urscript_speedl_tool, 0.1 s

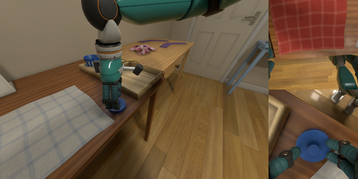R -61 222 231, -1 100 0, -8 0 -100, 41, tips 0 -29 145, 12 29 146, -12 29 146. L -418 42 -178, 0 100 0, 71 0 71, 126, tips 0 75 145, 12 -74 147, -12 -74 147. Base. Head -45 38. Camera 260, 0 62 79, 100 0 0

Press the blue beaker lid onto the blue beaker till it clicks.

speedl(in_tool([0.001, 0.003, 0.010, 0.00, 0.00, 0.00]), a=5) # right
rq_move(187) # right
set_thumb([0.000, 0.039, -0.007]) # right
set_index([0.000, -0.028, -0.007]) # right
set_middle([0.000, -0.029, -0.007]) # right
speedl(in_tool([0.000, 0.000, 0.000, 0.00, 0.00, 0.00]), a=5) # left
rq_move(0) # left
set_thumb([0.000, 0.000, 0.000]) # left
set_index([0.000, 0.000, 0.000]) # left
set_middle([0.000, 0.000, 0.000]) # left
set_base([0.000, 0.000, 0.00])
set_head([0.00, 0.00])
